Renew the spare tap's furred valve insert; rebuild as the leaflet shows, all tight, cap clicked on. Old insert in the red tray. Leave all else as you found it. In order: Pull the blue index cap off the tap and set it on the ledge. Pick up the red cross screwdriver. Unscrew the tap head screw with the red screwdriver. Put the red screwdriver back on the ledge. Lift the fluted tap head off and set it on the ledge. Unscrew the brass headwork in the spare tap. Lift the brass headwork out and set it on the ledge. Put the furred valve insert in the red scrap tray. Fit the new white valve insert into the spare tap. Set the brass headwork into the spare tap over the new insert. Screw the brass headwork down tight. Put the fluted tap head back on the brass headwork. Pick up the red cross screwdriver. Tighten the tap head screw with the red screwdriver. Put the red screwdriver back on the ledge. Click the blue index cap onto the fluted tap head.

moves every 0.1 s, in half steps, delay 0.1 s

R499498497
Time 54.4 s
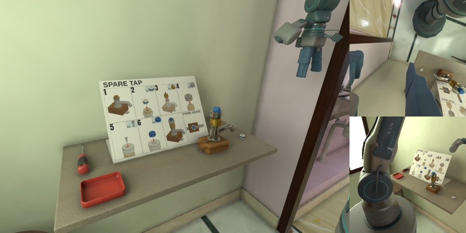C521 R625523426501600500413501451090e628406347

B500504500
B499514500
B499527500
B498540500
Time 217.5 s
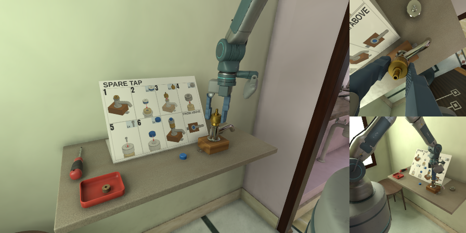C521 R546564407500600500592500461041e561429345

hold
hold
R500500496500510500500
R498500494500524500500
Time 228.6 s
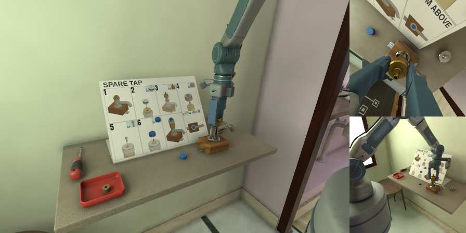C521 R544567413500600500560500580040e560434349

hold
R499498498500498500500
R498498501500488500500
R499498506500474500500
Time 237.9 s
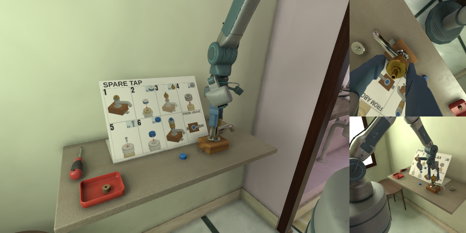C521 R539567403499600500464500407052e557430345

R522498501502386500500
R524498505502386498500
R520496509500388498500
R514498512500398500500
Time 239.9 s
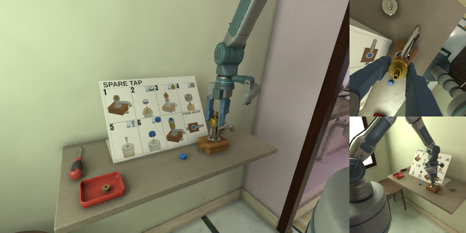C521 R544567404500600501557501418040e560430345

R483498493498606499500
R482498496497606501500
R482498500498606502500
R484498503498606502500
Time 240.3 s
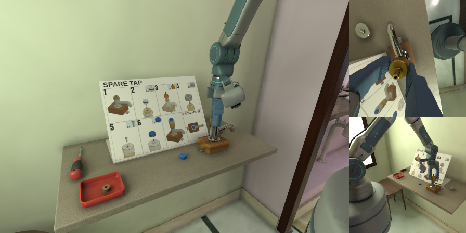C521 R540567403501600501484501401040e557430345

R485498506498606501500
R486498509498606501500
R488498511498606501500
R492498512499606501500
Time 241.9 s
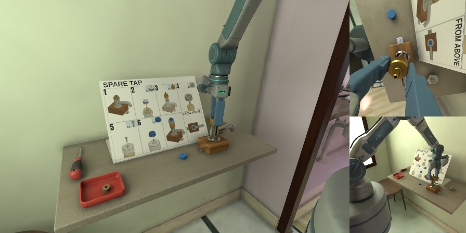C521 R541567414500600500507500600041e558435349

R515498491500584498500
R511498490499560498490
R507498492497538499490
R503498493497520499490
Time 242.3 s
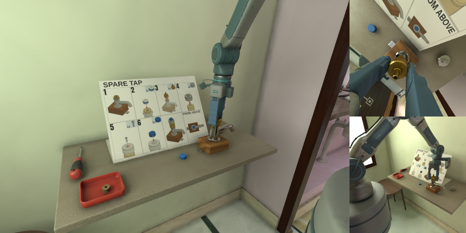C521 R544567413500600500554500584041e559434349

hold
hold
hold
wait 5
R502498496500514500500
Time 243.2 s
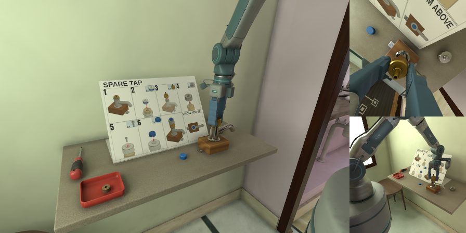C521 R544567413500600500559500581041e559434349

R502498493500524500500
R502498493500520500500
hold
hold
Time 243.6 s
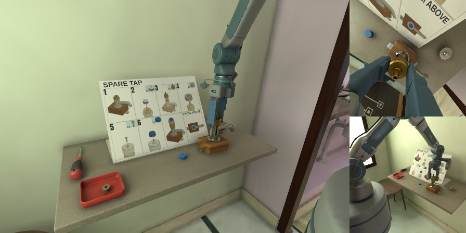C521 R544567412500600500566500575041e560434349

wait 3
R500498497500502500510
R500498497500502500509
hold
hold
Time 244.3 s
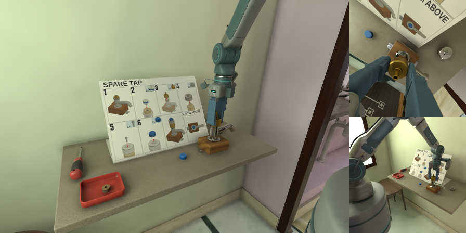C521 R544567412500600500567500574045e560434349

hold
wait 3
R500484497
R501468499
R501440499
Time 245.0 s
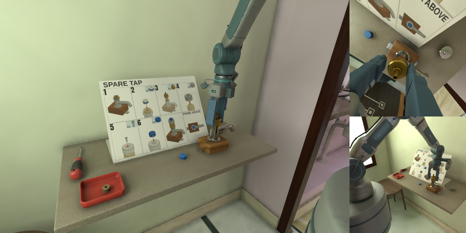C521 R544567412500600500568500574050e560434349

R503424503500498500507
R506426521500492500500
R512442546500484500500
R522470579499472501500
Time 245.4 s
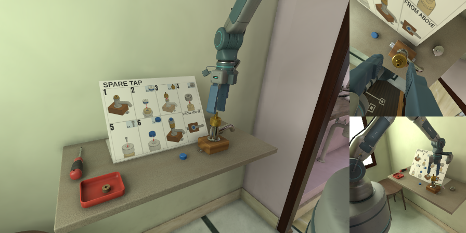C521 R545553414500600500566500575057e562428344

R530498602500462500500
R535526611500458500500
R532546607503460501500
R529570593503464501500
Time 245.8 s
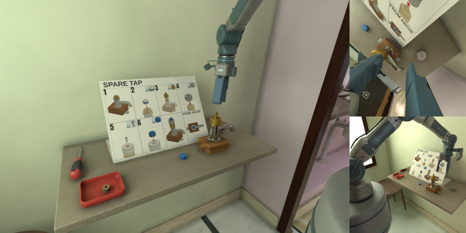C521 R551552434500600499546501589057e565439354

R525588576502470499500
R518602555502478499500
R511604536503484501500
R505586517
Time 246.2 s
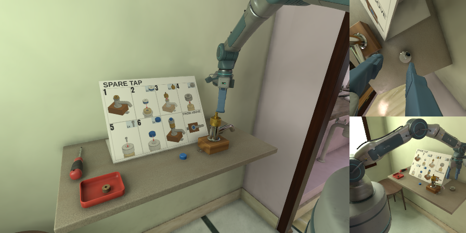C521 R556569451500600498525502597057e567463367

R501562504
R500530498504500499500
hold
hold
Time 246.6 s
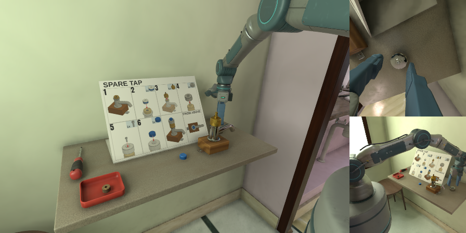C521 R557583454500600499522501598057e567474370

hold
hold
hold
R499498496
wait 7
R499504496
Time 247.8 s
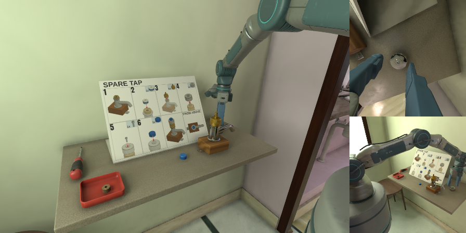C521 R557583454500600500522500598057e567474370

R499514494
R499528494
R499534494
R499534496
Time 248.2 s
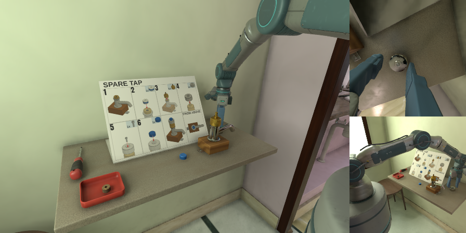C521 R557587453500600500522500598057e567476371

R499526496
R499514494
R498506492
R498500492
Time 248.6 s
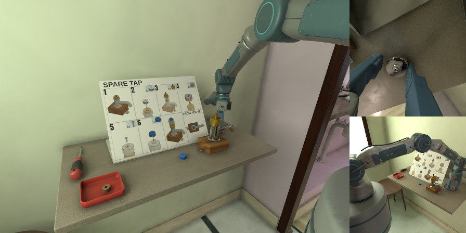C521 R557593453500600500522500598057e567480372

hold
hold
R499496496500500500460
R501496496500500500460
R501496496500500500460
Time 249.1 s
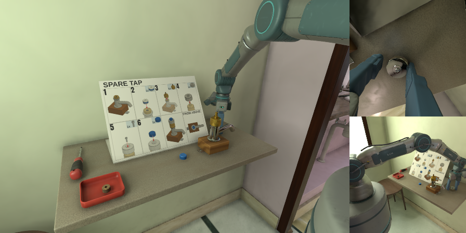C521 R556593453500600500522500598057e566480371

R500498498500500500460
R500498498500500500490
R499498496500500500490
R499498496500500500490
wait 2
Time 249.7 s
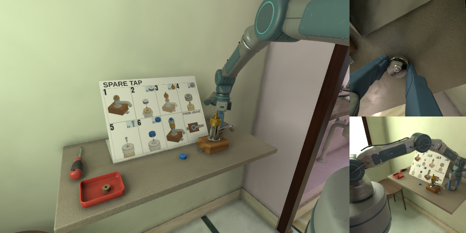C521 R556593453500600499522501598045e567480372

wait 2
R499482496
R499462496
R496428493
R490404484
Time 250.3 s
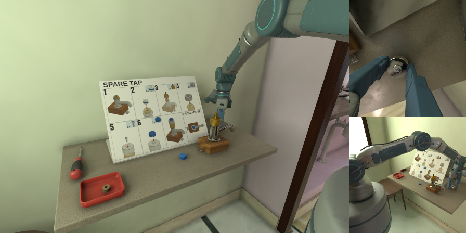C521 R556588452500600500522501598045e567477371

R479386470
R469384456500498500500
R460390441500494498500
R456402432498482498500
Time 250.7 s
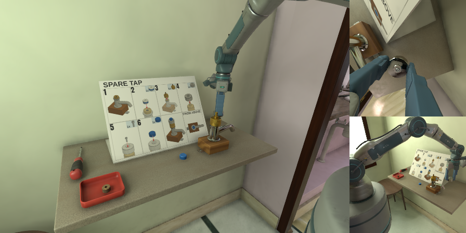C521 R552566446500600501521499598045e565458365

R453422430498452500500
R457440434498422500500
R461458442498404500500
R467468452498400500500
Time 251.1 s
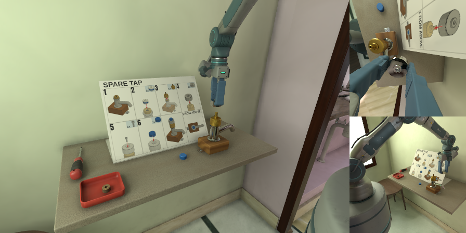C521 R543552432500600501481499598045e561439354

R472478459498398501500
R477482462499400502500
R478486463500400500500
R476486465500400500500
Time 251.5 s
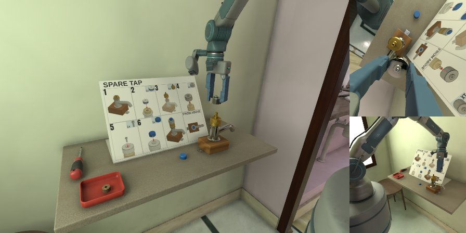C521 R537548424500600500420500560045e558432348

R477490467500398500500
R479494469500398500500
R482500469498400500500
R484504472498406500500
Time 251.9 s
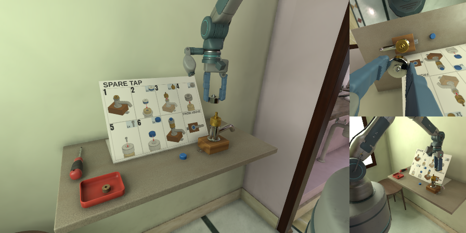C521 R533547418500600501400500491045e556428343

R486510477500422500500
R489516483500442500500
R495512488500470500500
R500502496500490500500
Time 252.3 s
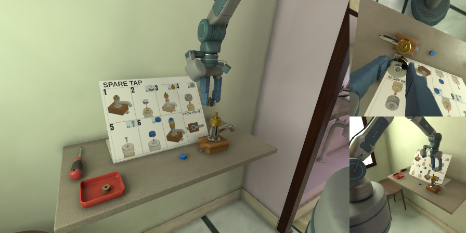C521 R530550414501600500418500443045e555428342

R501496498
hold
hold
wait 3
R514502480
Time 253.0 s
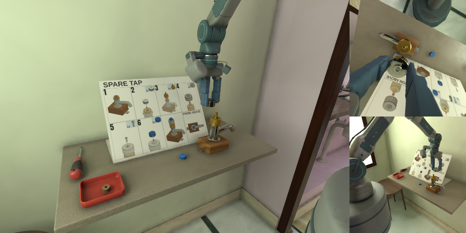C521 R530550414500600500418500442045e554428342

R525506464
R531508456
R528508461
R516510477
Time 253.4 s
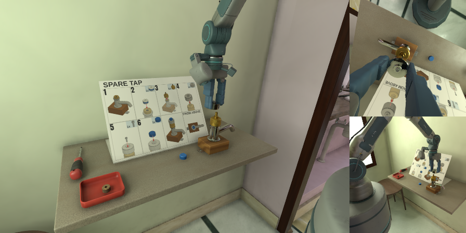C521 R534551408500600500418500442045e556425340

R505512489
R500516497
R500518497
R500520497
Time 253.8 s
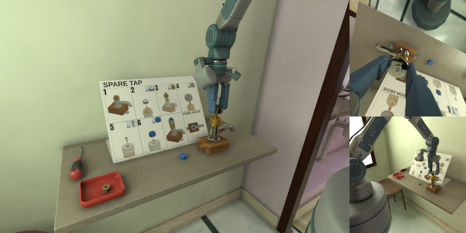C521 R536554405500600500418500442045e557425340

R501518498
R501510498
hold
hold
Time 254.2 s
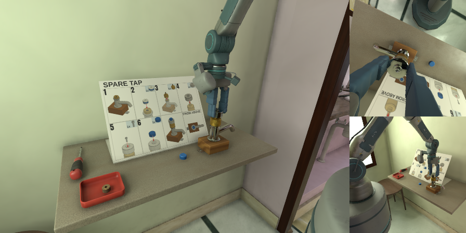C521 R536558405501600500418501442045e556427342

R500502497500498500510
hold
hold
hold
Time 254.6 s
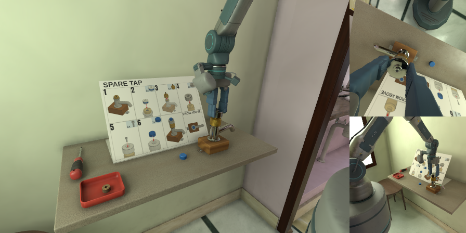C521 R536558405501600500419501442045e556427341

hold
hold
hold
hold
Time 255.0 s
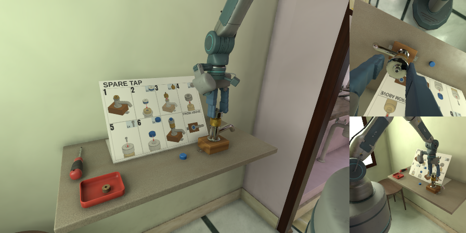C521 R536559406501600500419501442055e556427342

hold
hold
R500484497
R496468495500500500490
R495448494500498500500
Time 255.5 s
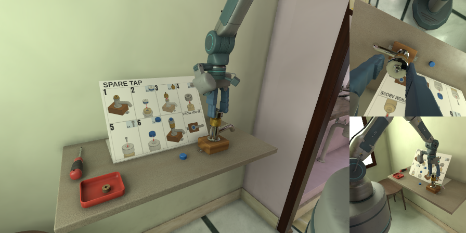C521 R536558405501600500419501442055e556426341

R486436492500492500500
R457448481500468500500
R423470470499440502500
R396492458499420502500
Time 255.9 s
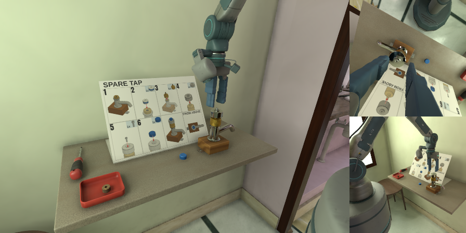C521 R532547404500600500425500434045e556421335

R385506455497410503500
R382516449497406502500
R384522451496406502500
R385526452496406501500
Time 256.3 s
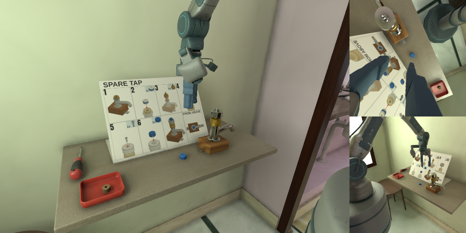C521 R510548395500600498477498403045e545423332

R386528453498408502500
R385532453498408502500
R387534453498408501500
R389538453497410501500
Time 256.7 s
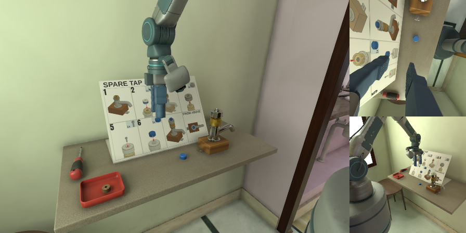C521 R485554386502600497543496410045e530430331

R389538455497410500500
R391540455497412500500
R392544455500412500500
R394548456500412500500
